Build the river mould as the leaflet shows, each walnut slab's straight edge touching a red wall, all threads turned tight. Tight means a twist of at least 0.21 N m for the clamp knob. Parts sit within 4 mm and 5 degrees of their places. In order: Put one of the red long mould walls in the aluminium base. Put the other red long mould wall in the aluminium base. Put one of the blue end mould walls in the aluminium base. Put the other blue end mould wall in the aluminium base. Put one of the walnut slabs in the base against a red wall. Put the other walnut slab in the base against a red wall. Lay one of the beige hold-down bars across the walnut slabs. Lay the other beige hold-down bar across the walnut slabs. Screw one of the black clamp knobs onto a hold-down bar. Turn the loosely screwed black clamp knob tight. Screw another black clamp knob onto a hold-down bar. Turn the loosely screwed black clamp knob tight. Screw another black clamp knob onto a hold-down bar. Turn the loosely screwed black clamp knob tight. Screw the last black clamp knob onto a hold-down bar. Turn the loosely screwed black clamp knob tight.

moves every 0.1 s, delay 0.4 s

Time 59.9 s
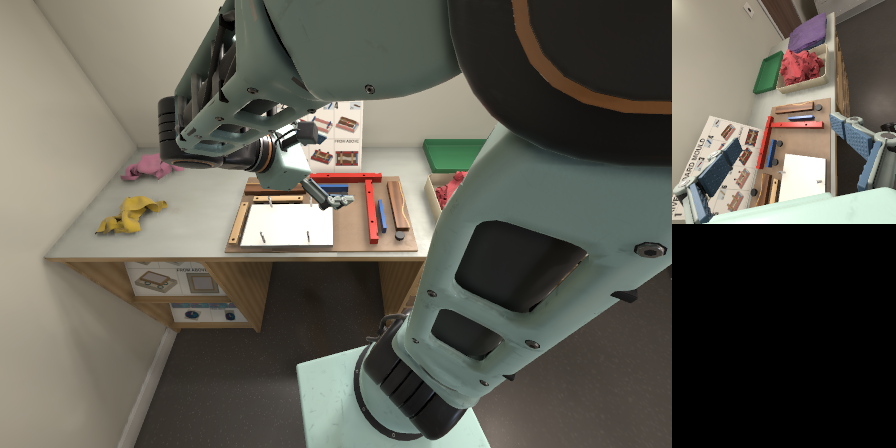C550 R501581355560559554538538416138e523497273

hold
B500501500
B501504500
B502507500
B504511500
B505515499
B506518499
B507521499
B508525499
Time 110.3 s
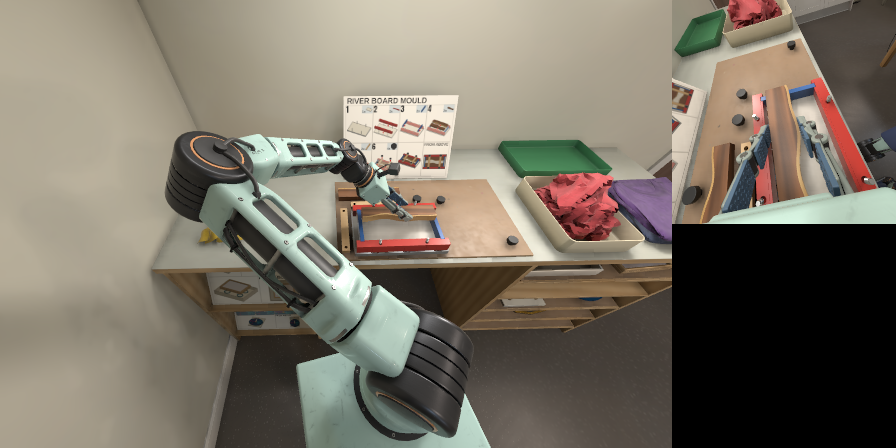C550 R552640383571571504505500400046e460552315

R501507500
R500506500
R499506500
hold
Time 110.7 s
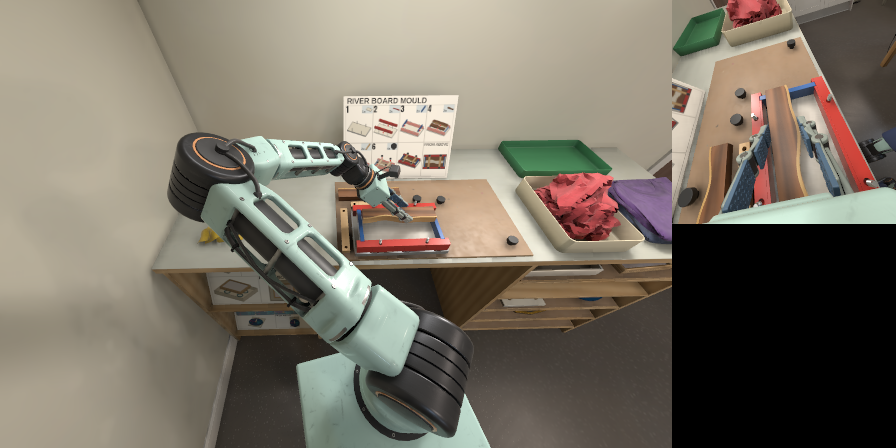C550 R553643383571571504505500400046e460553315

R500501500
hold
hold
R500506500
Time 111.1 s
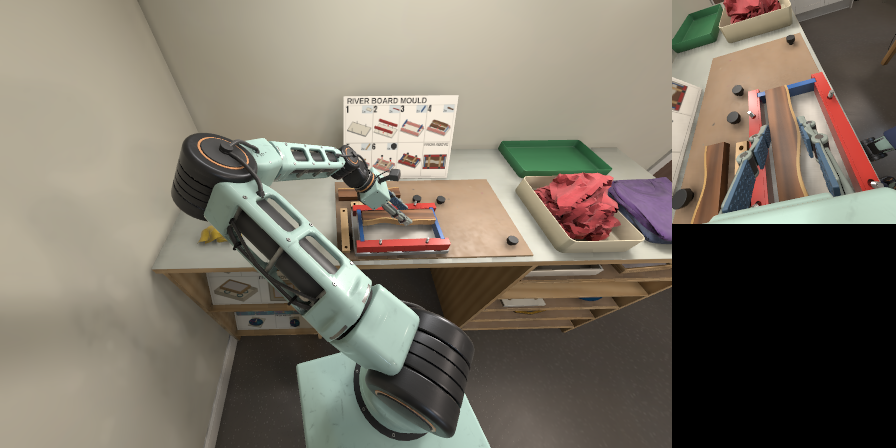C550 R553645383570571504505500400046e460554317

R500512500
R500513500
R499512500500500500510
R500507500500500500505
hold
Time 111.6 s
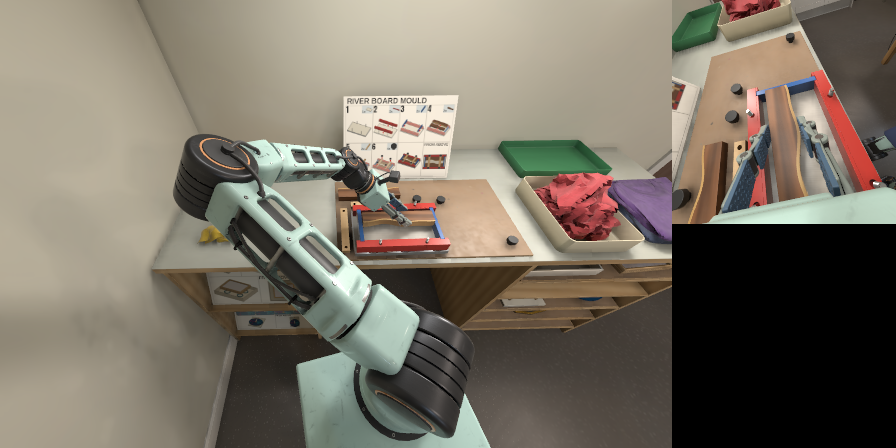C550 R553647383570571504505500400046e460555317

hold
hold
hold
R500494500
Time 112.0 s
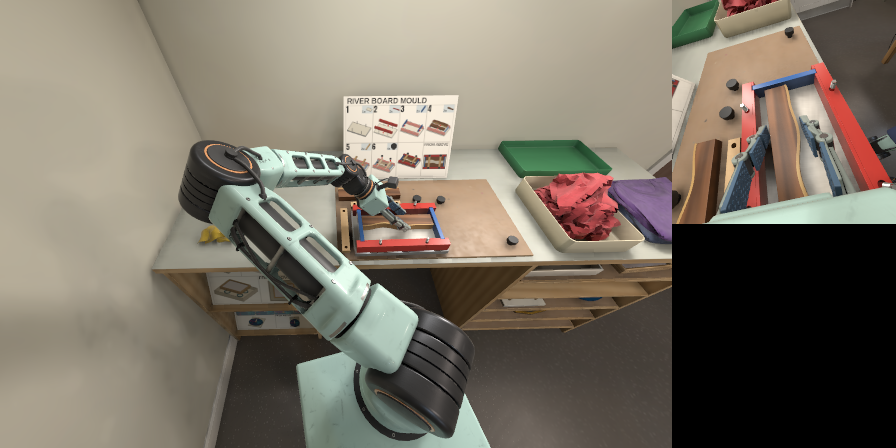C550 R553651383570571504505500400053e460558319

R500488501
R501487506
R502490512500500500540e503501504
R502495514500500500540
R501499513500500500540
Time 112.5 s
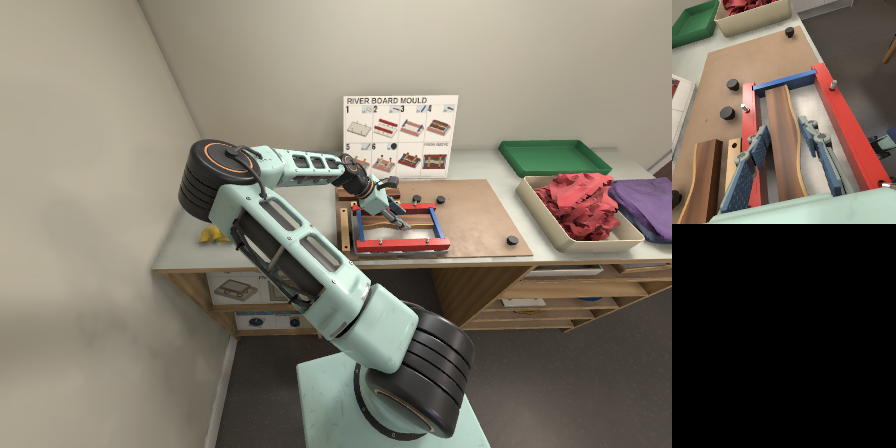C550 R553651383570571504505500400052e460557318

R501501508500500500537
R501502502
R500508500
R499514500
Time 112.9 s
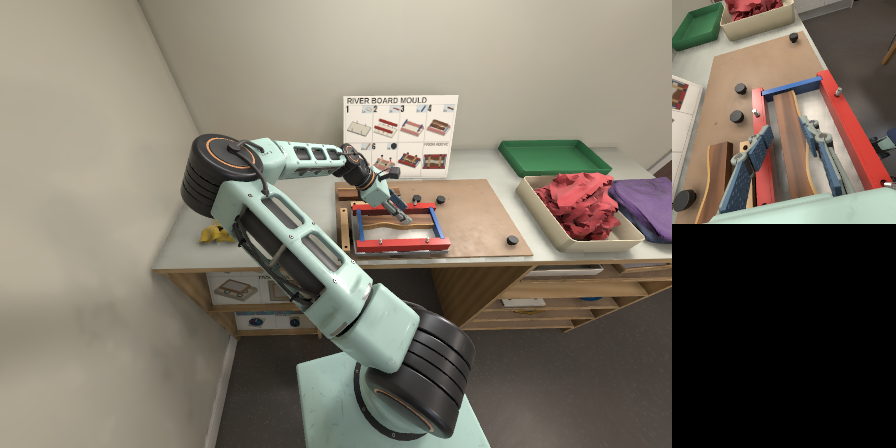C550 R554646386570571503505499400054e462556320

R499515503
R500511506
R500506509
R499502510
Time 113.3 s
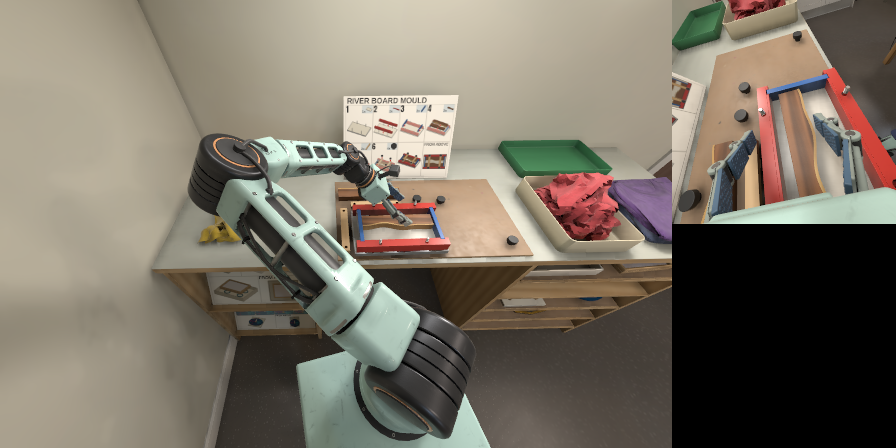C550 R554647389570571503505500400098e463557322

R499500511
R500500509
R500500506
R500500502
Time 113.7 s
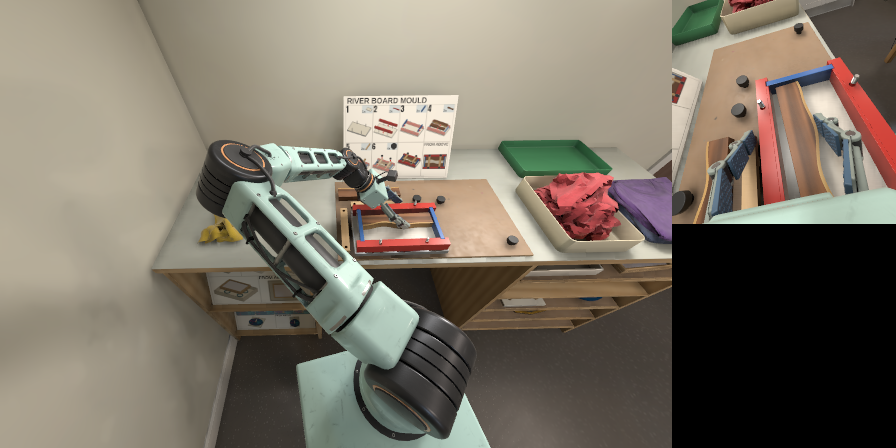C550 R554652391570571503505499400099e463561324

R500500499
R500500497
R500500497
hold
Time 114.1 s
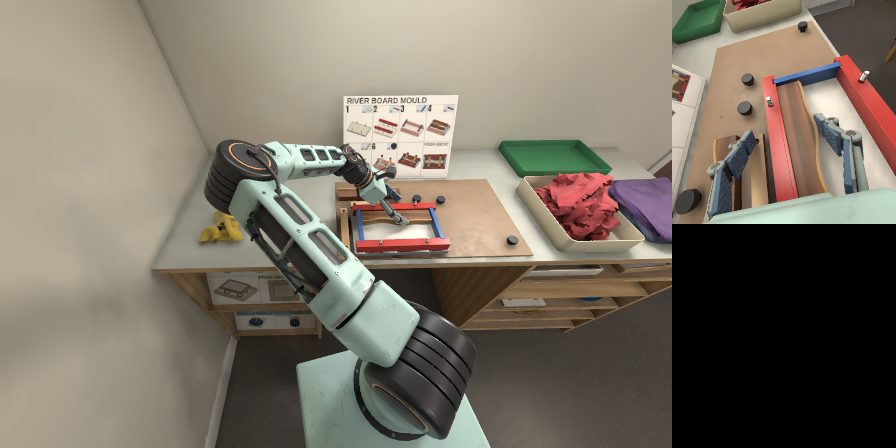C550 R554652394570571503505499400099e465562326

hold
hold
R500489500
R500478500e499490494
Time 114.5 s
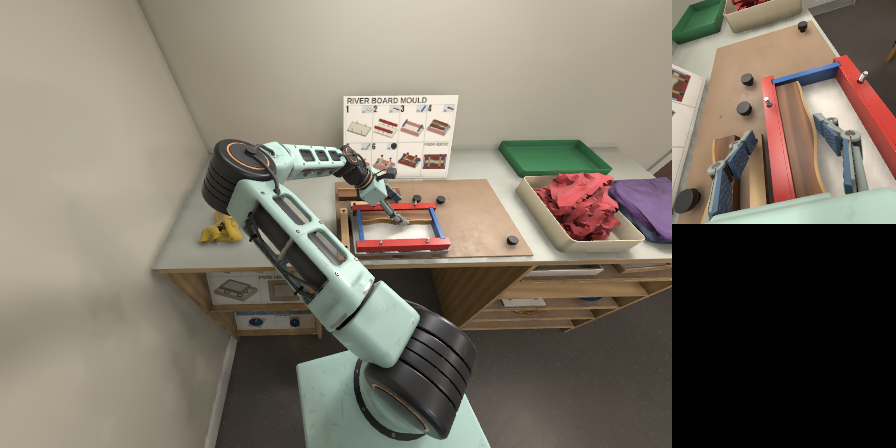C550 R554652394570571503505500400098e464562325

R499468500
R497462503
R491461509
R484464515500500500460
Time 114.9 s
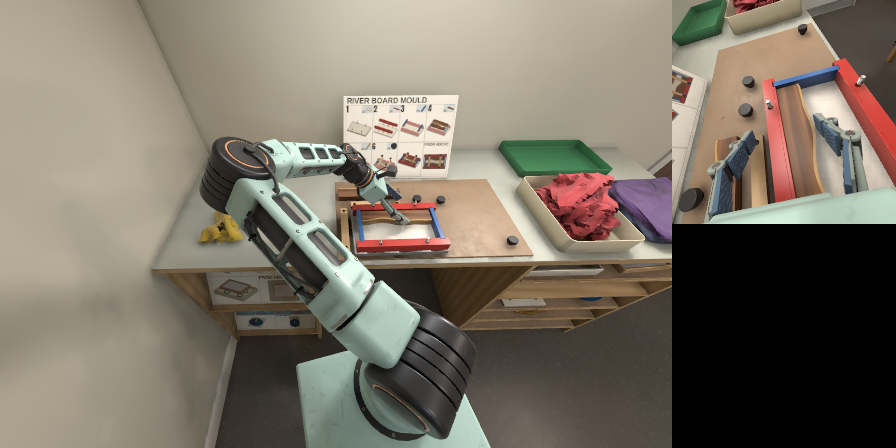C550 R554649393570571504505500400098e464560325

R476472524500500500460e501499501
R469481530500500501460e502508508
R466489533
R465494534500500501500
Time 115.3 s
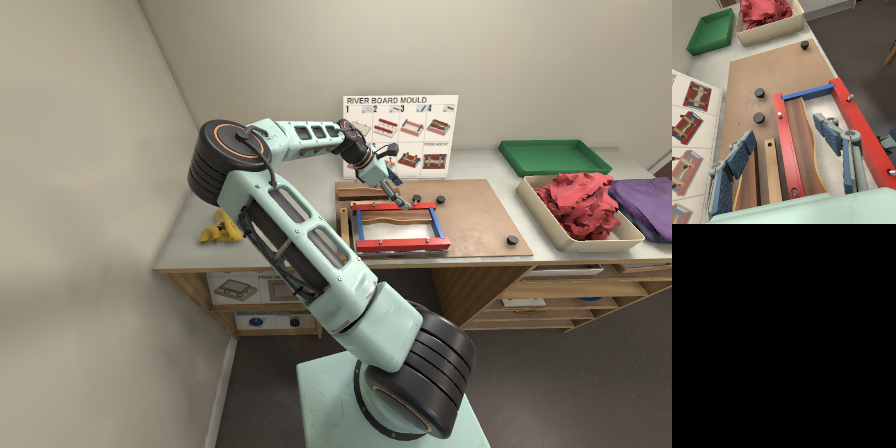C550 R551633396570572504506500400098e465552321

R466501533
R470509529
R478519522500500501500
R486527514e504522512
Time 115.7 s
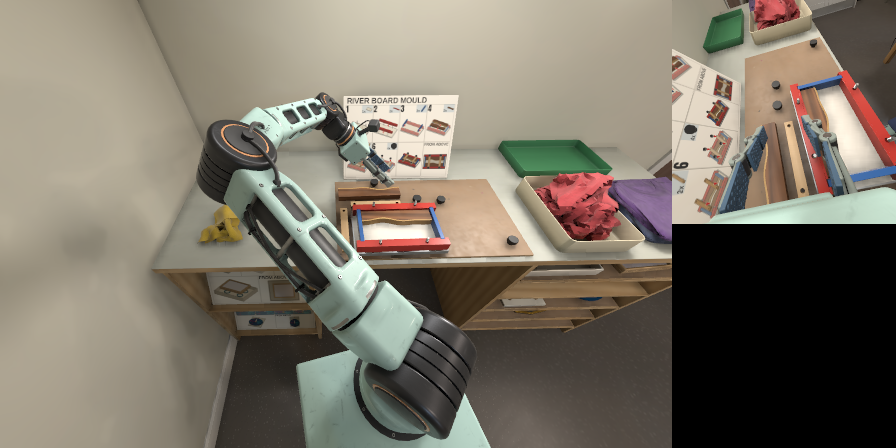C550 R539625407569573504506500400062e466553323

R493529507e499521506
R496528503
R499525501
R500525500500499501500
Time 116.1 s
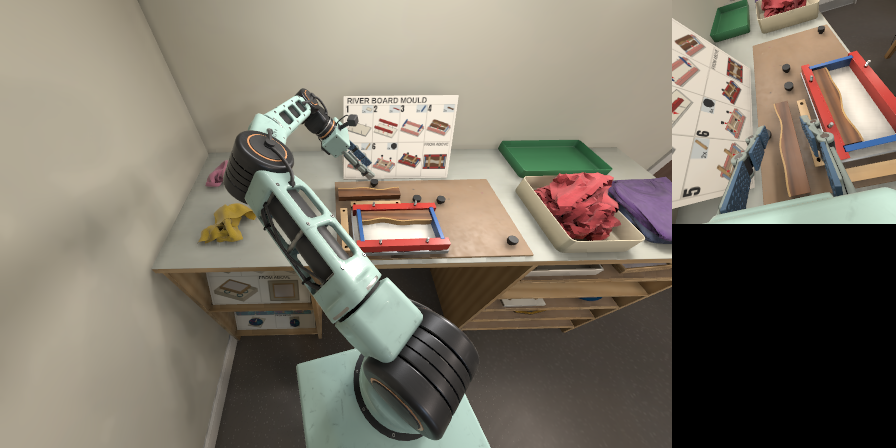C550 R526629419568573503505499400057e470562331

R500523500
R501518500
R500510500
R500504500
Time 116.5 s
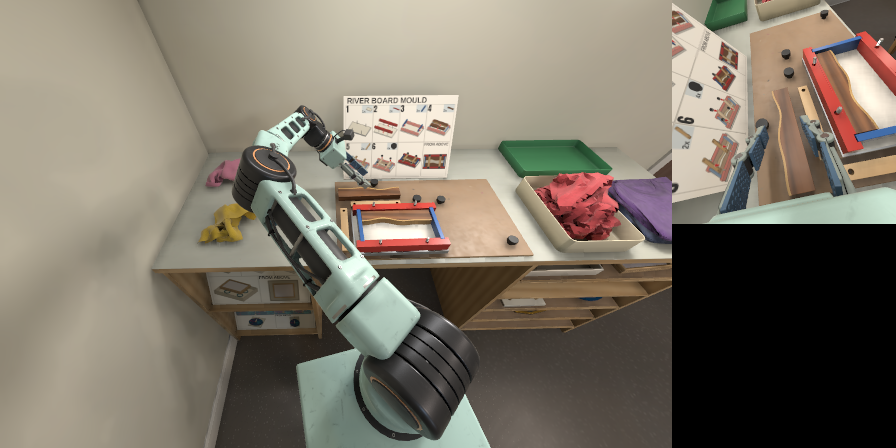C550 R523642421568573503506499400057e470570334

hold
hold
R500507500
R500514500
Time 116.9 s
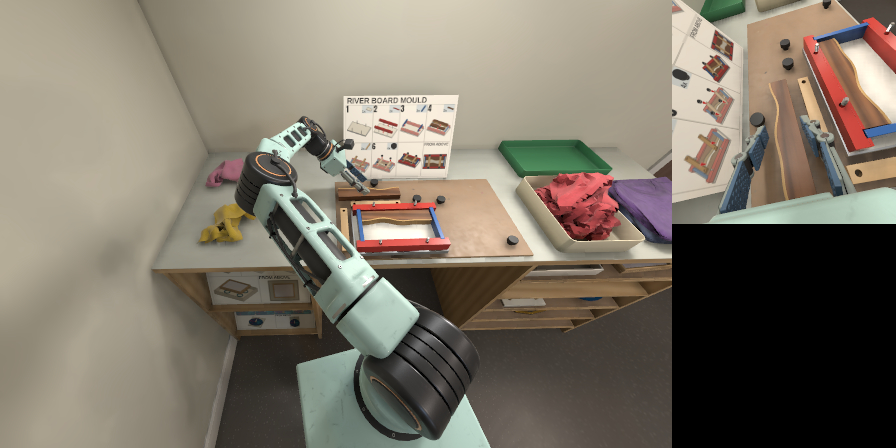C550 R524648421568574504506499400057e470573335

R500517500
R500514500
R500509500
hold
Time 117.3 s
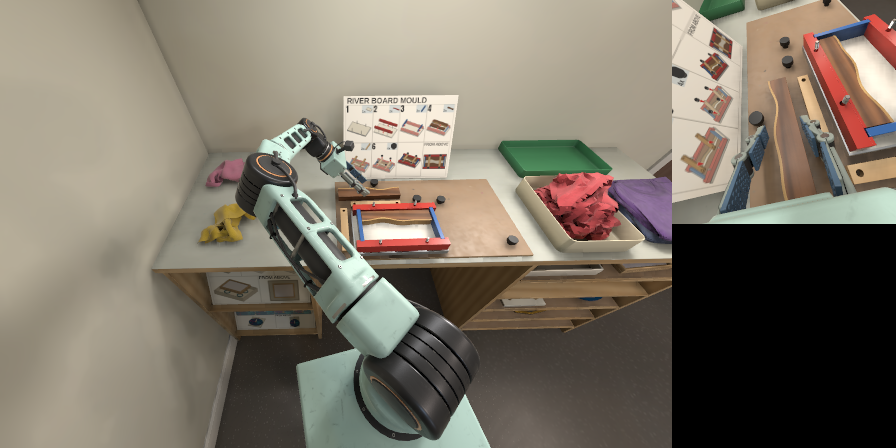C550 R524651421567574504506499400057e470574335

hold
R500499500500500500479
hold
hold
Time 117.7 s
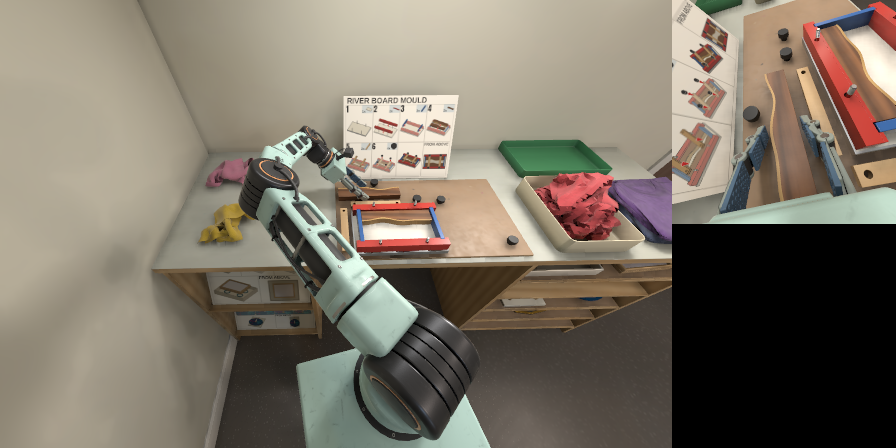C550 R524656421568574504506499400057e471577336

hold
hold
hold
hold
hold
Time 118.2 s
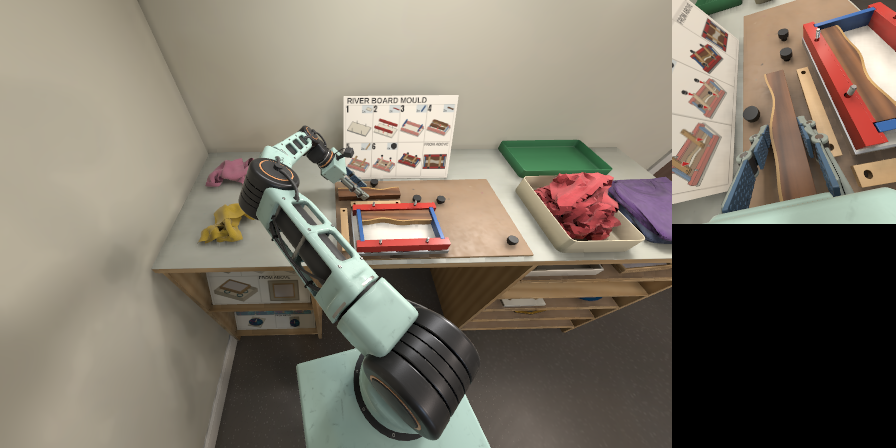C550 R524656421568574504506499400047e471577336

R500489500e498497498
R500476500
R500464499
R502459495
R506459485
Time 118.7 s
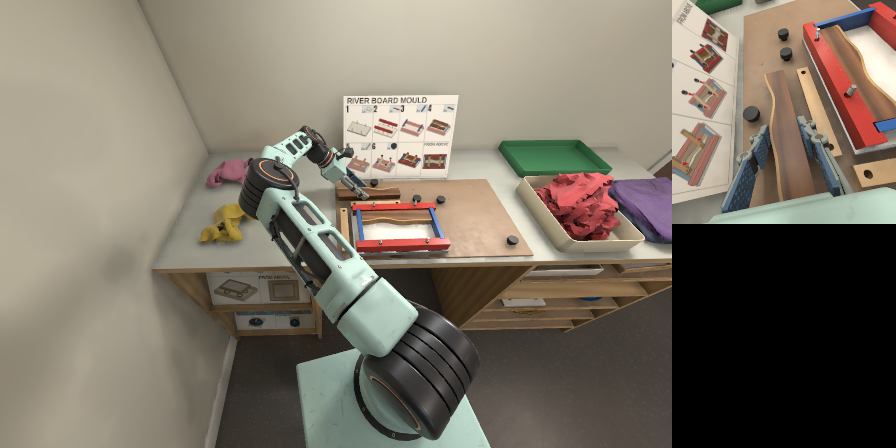C550 R524656421568574504506499400046e471577336

R511465473e486470477
R515478462e482473471
R518490454500501499500e483475469
R520496450e484478468
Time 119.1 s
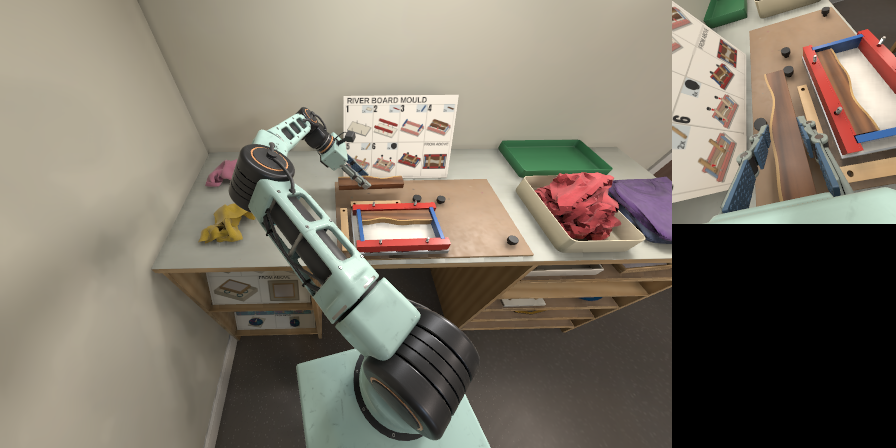C550 R524639420567574504506499400046e470569333

R520498449e487480470
R520500450e491481472
R520502451e493484474
R518508456e494490480
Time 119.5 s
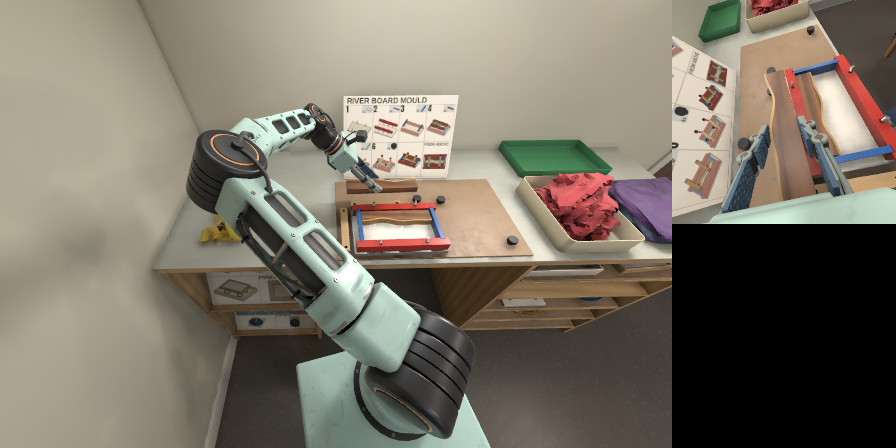C550 R532632402567574504506500400046e463555320

R514514464e495497488
R509519479e496505497
R503519492499501500500e497510504
R500512498e499507505
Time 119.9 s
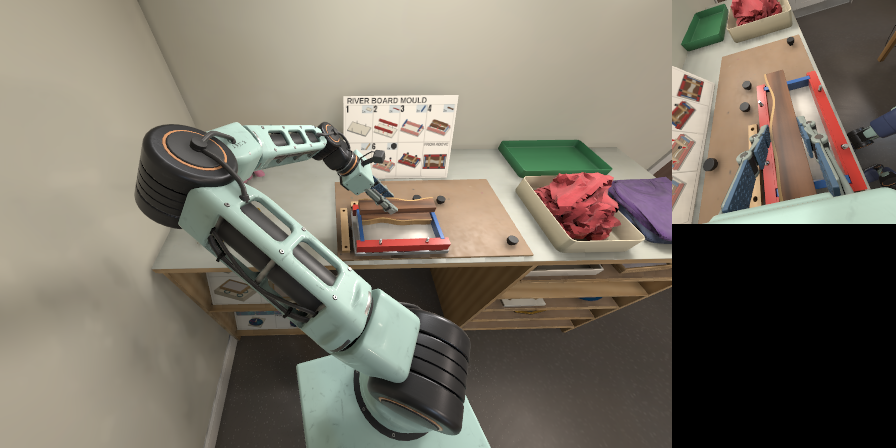C550 R540632383567574504506500400046e458546307

hold
hold
hold
R500505500
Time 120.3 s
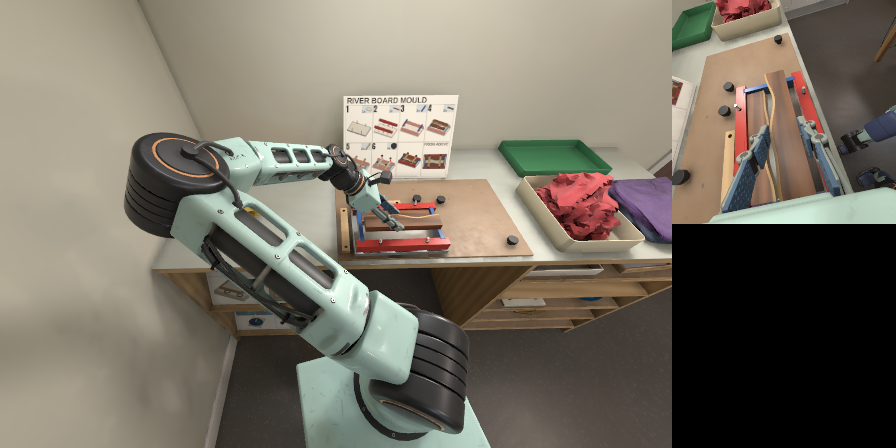C550 R544640372568574503505499400046e456547304

R499509499
R499509499
R499506499
R500505500
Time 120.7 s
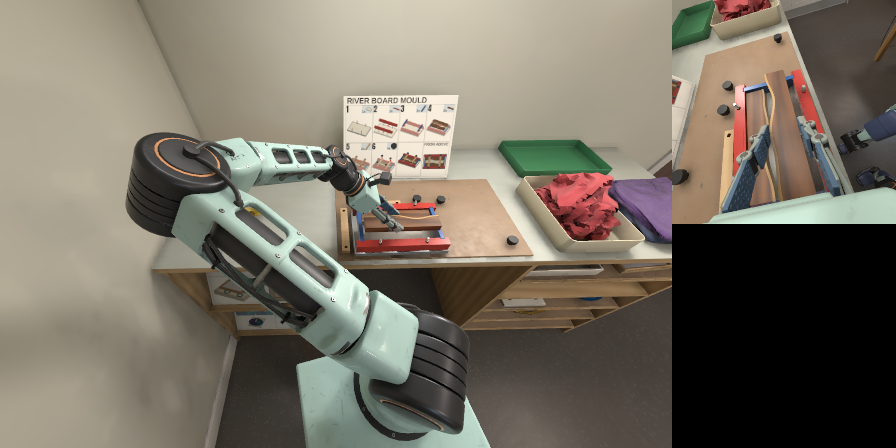C550 R544640373567574503505499400046e457547305

R500505500
hold
R500501500
hold
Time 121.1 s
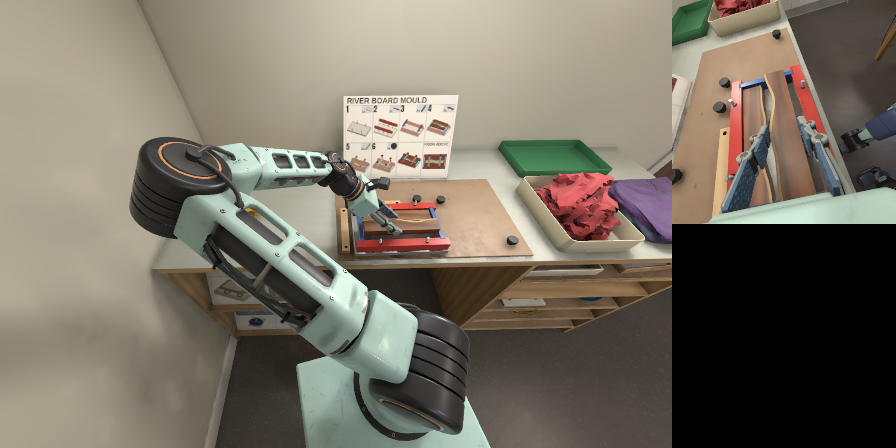C550 R544644372568574503505499400046e456549306

hold
R499506500
R500512500
R500513500
R500512500501500500510
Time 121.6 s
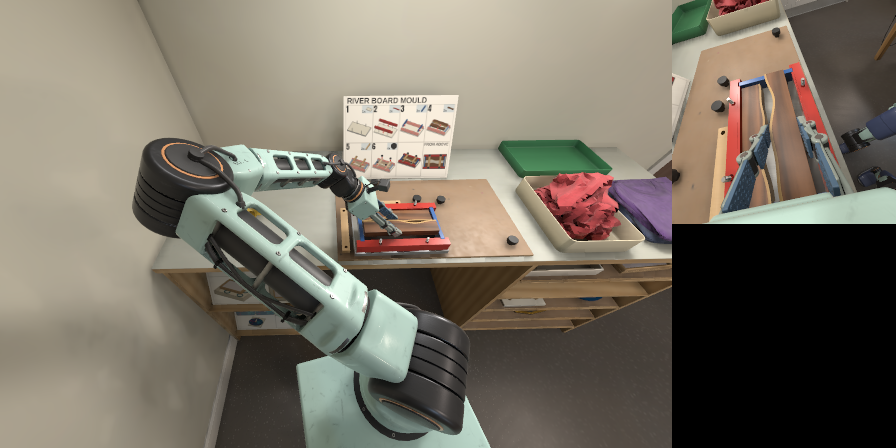C550 R544645372567574503505499400046e456550306

R500507500501500500505
hold
hold
hold
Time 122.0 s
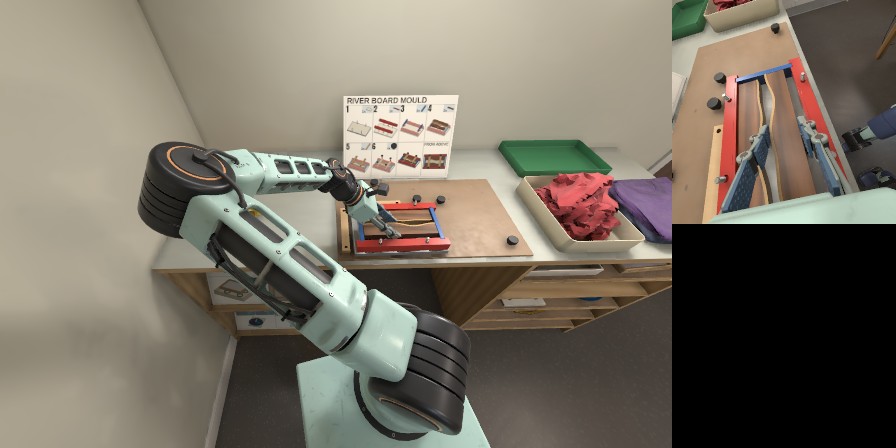C550 R544650372568574503505499400046e456552308

hold
R500494499
R500488499
R501486495
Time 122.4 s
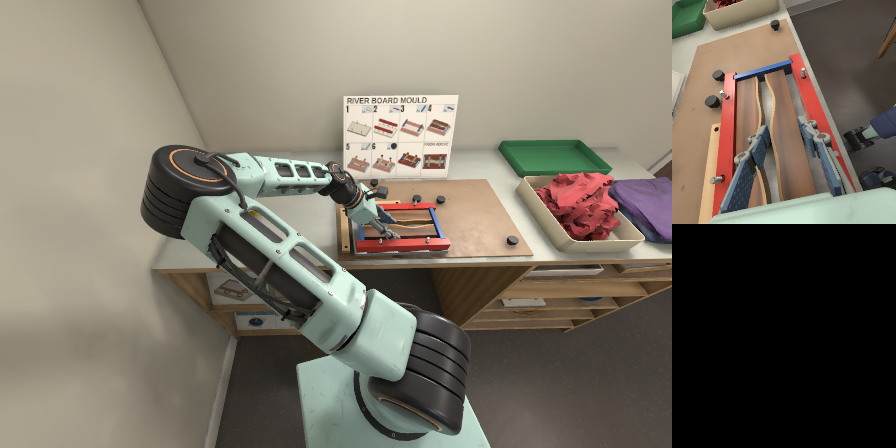C550 R544651372568574503505500400051e455553308

R502488491500500500540e498494491
R503494489500500500540
R503499488499500499540
R501501493500500500535
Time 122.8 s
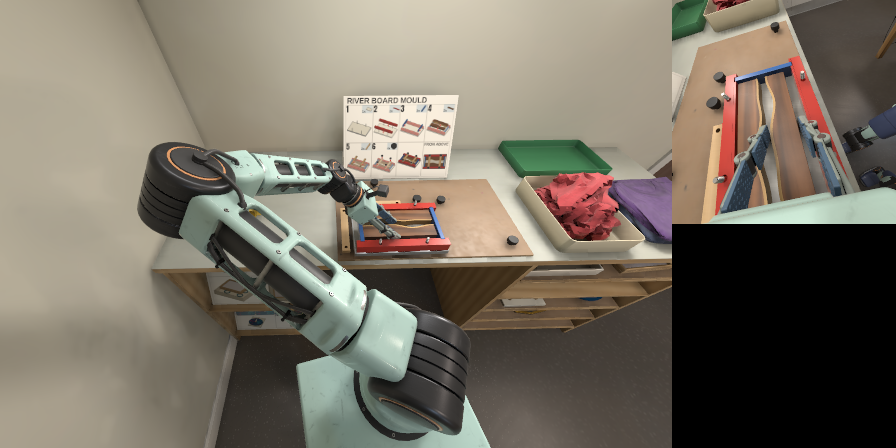C550 R544649372568574503505500400051e456551307

R500502498
R500510500
R500518500
R500515495
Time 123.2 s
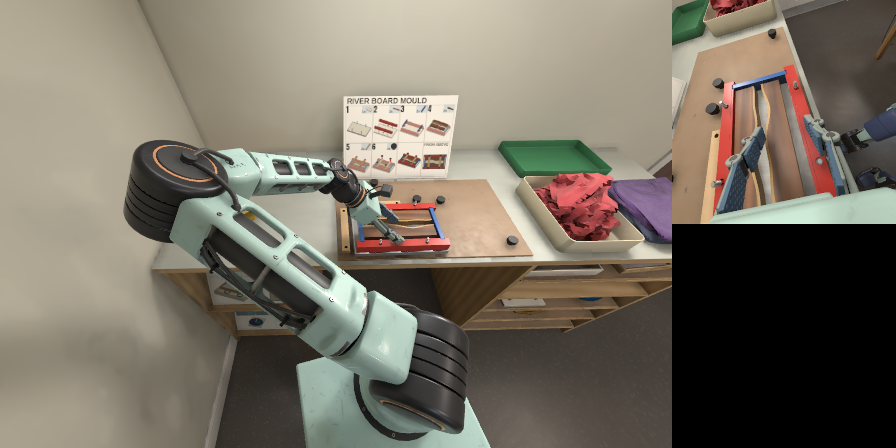C550 R545646368568574503505500400074e455549304

R500508490
R501502488500500500500
R501501488
R500500492
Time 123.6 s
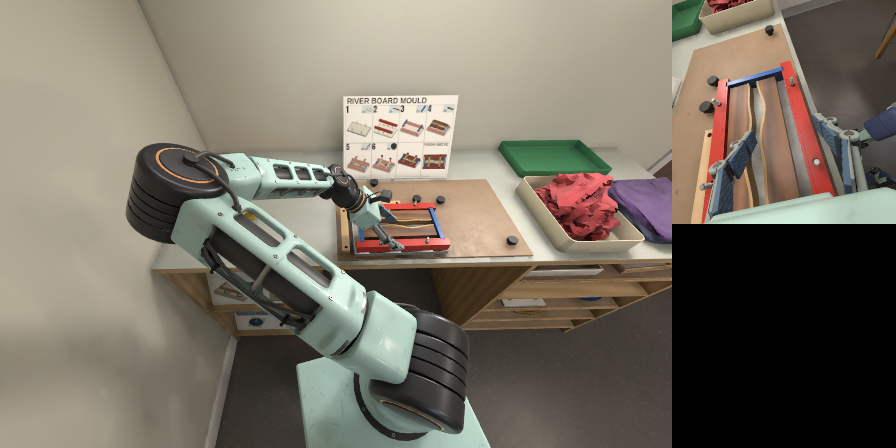C550 R545650367568574503505500400097e455551305

R500500498
R500500503
R500500505
R500500504
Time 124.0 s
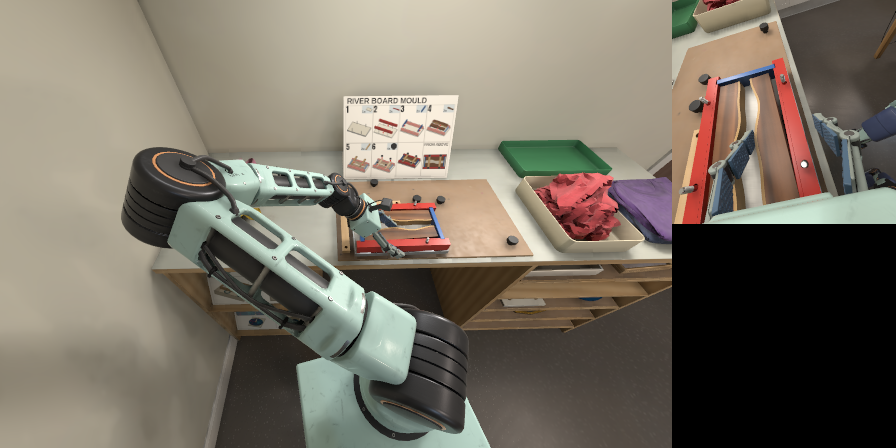C550 R545652363568574504505500400097e454550303

hold
hold
R500490500
R500479500e500490490
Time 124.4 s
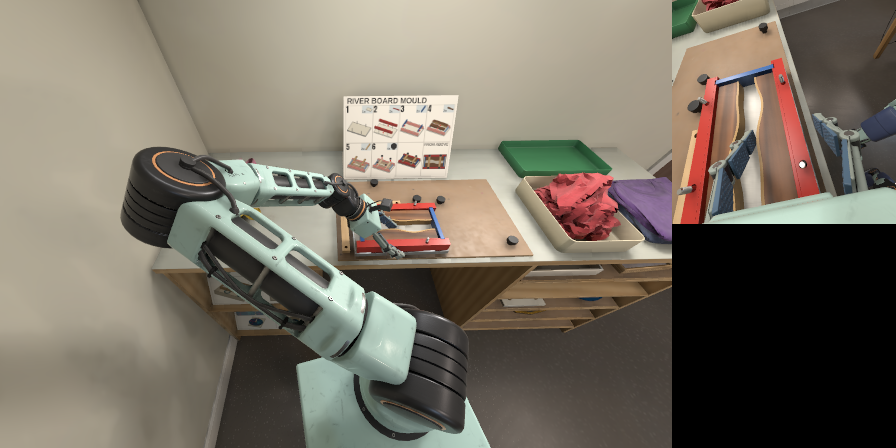C550 R545652363568574503505500400097e454551304

R499469500
R499463503
R498461510
R495463518500500500460e506488496
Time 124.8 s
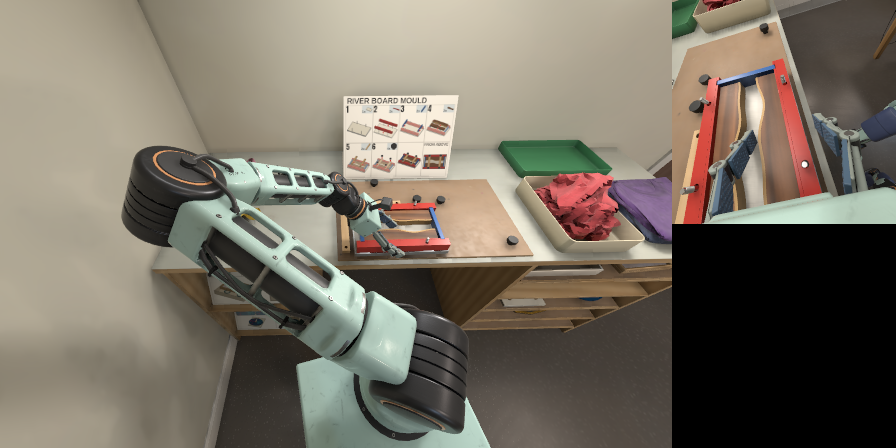C550 R545651363568574503505500400097e455550303

R492470529500501501460e507495507
R489478538500501501460e508501518
R488486545500500501500e509507525
R487492547500500502500e510510529
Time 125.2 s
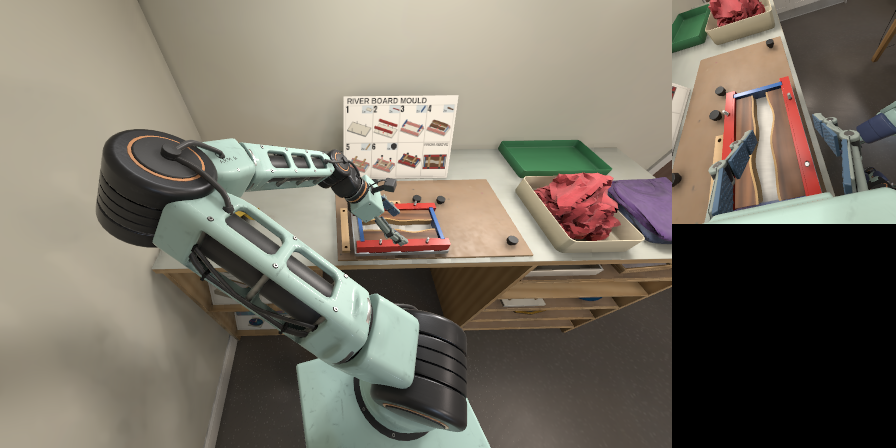C550 R544636365567574504505500400097e457541298

R486494548e512512531
R486497546500500502460e512513530
R488507539500499503460e511515527
R490515534501499503460
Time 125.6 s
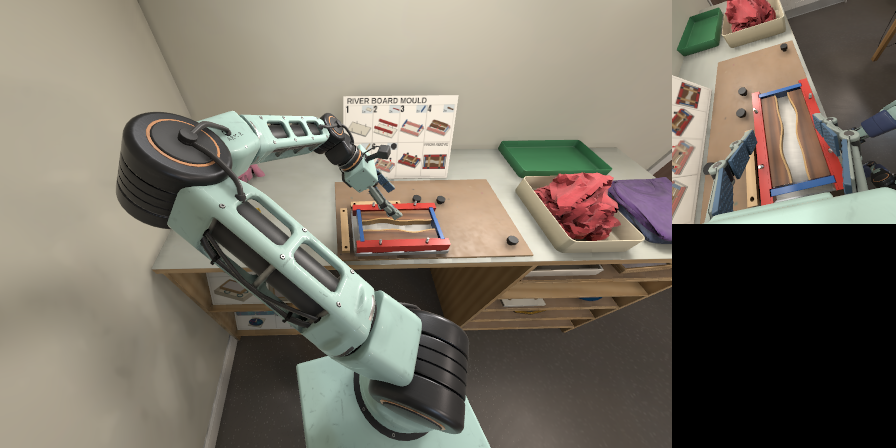C550 R540625380566575502504500400097e460541304

R494523523501499501473
R496526512501499501500
R498524505
R500518502
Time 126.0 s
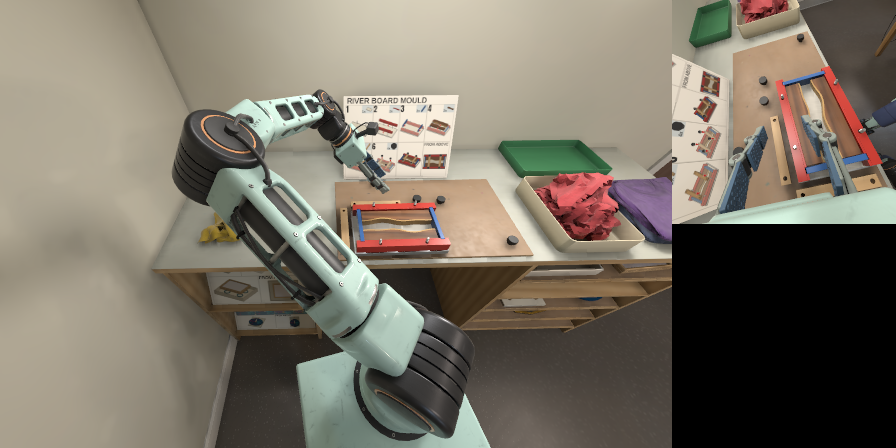C550 R534624400564577501504499400054e465548318

R500510500
hold
hold
R500500500
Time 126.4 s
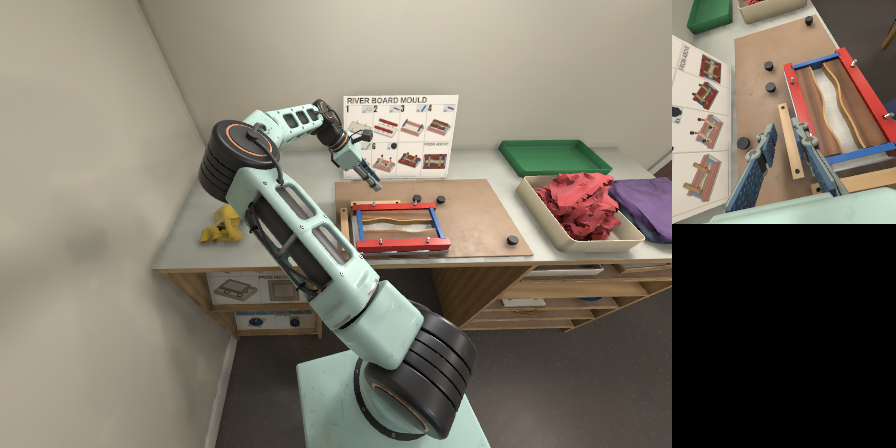C550 R532633407562578502504499400027e467554324

R500502500
R499509500
R499517500e497512504
R499519500e496514504
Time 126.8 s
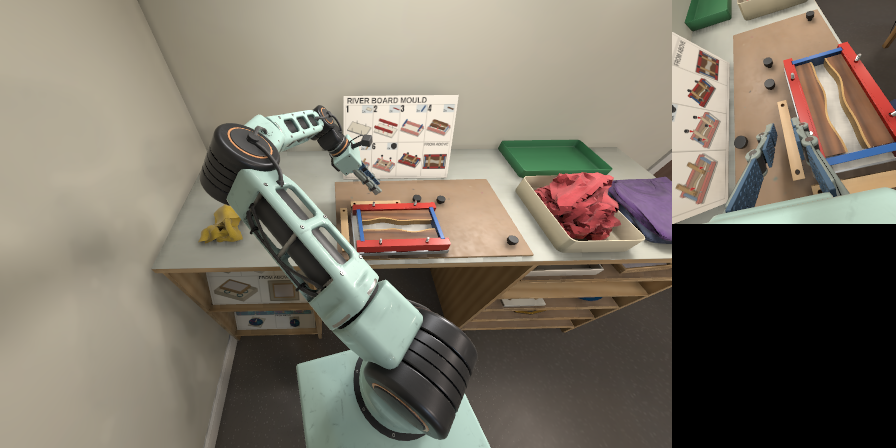C550 R532637407562578503504500400027e467555325

R499518500
R500518500
R500518500
R500518500
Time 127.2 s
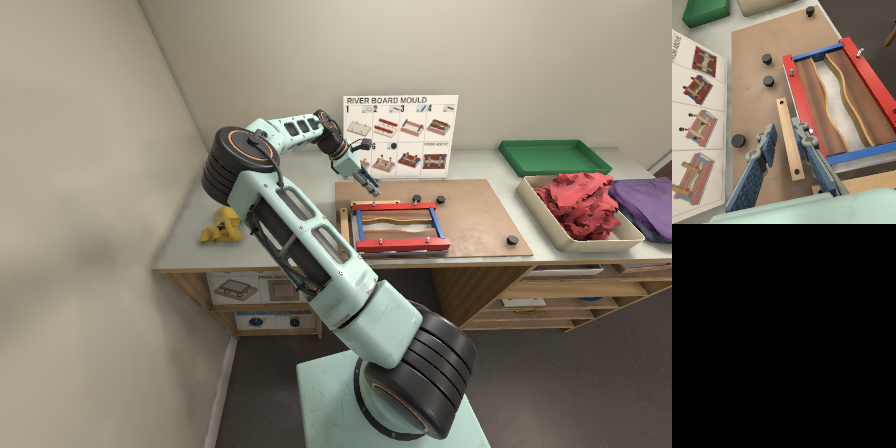C550 R531641407562578503504500400027e466558325

R500518500
R500518500
R500517499
R500510499
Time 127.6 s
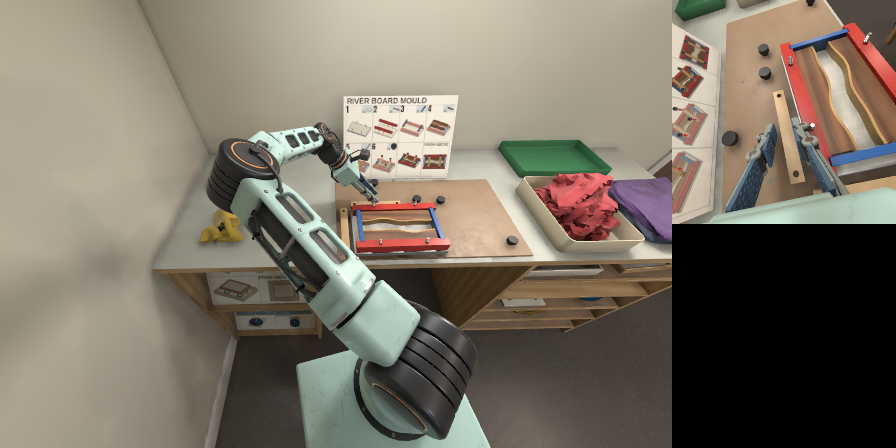C550 R531650407562578503504500400027e465563327

hold
hold
R500501500500500500485
hold
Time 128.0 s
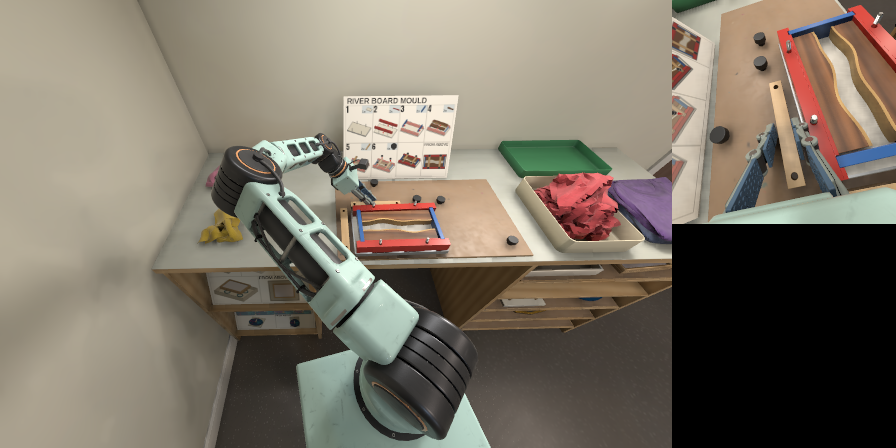C550 R531657407562578503504500400027e465567328

hold
hold
hold
hold
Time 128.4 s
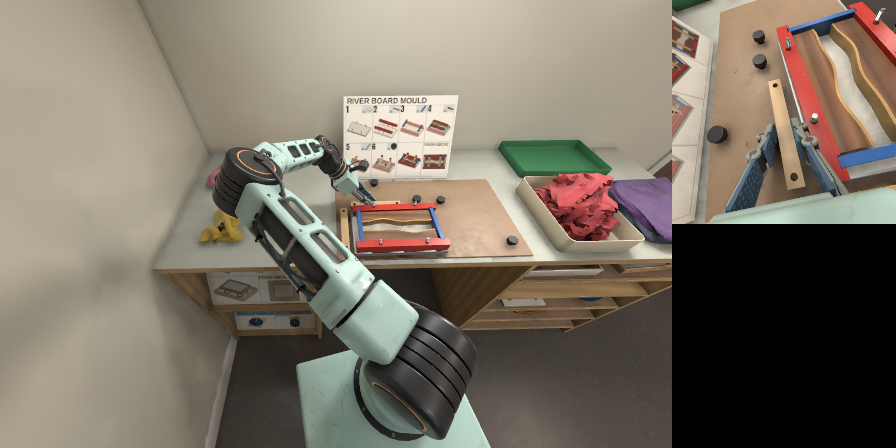C550 R531658407563578503504500400027e465567329

R500489499e499496498
R500477499e500488496
R500464500e502479494
R501458499e502476492
